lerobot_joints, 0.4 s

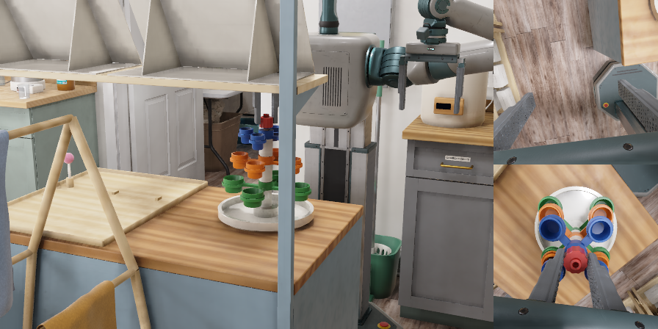R joints 109 12 -90 86 -73 95 -145, 602 15 273, 0 0 -100, -63 78 0, 35. L joints 123 72 -94 122 -66 108 -126, 427 401 303, 0 0 -100, 0 -100 0, 128. Torso joints 725. Base. Camera 2226 708 618, -88 -41 -26, -42 91 0
{"right_j1.pos": 108.5, "right_j2.pos": 12.5, "right_j3.pos": -90.4, "right_j4.pos": 85.7, "right_j5.pos": -72.5, "right_j6.pos": 94.8, "right_j7.pos": -145.0, "right_grip.pos": 27, "left_j1.pos": 123.0, "left_j2.pos": 71.6, "left_j3.pos": -93.6, "left_j4.pos": 121.7, "left_j5.pos": -66.0, "left_j6.pos": 107.7, "left_j7.pos": -126.4, "left_grip.pos": 100, "t1.pos": 725.2, "forward.pos": 0.0, "left.pos": 0.0, "turn_left.pos": 0.0}

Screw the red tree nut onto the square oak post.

{"right_j1.pos": 108.2, "right_j2.pos": 12.5, "right_j3.pos": -90.5, "right_j4.pos": 85.8, "right_j5.pos": -72.8, "right_j6.pos": 94.5, "right_j7.pos": -144.9, "right_grip.pos": 19, "left_j1.pos": 123.0, "left_j2.pos": 71.6, "left_j3.pos": -93.6, "left_j4.pos": 121.6, "left_j5.pos": -66.0, "left_j6.pos": 107.7, "left_j7.pos": -126.5, "left_grip.pos": 100, "t1.pos": 725.0, "forward.pos": 0.1, "left.pos": 0.0, "turn_left.pos": 0.0}
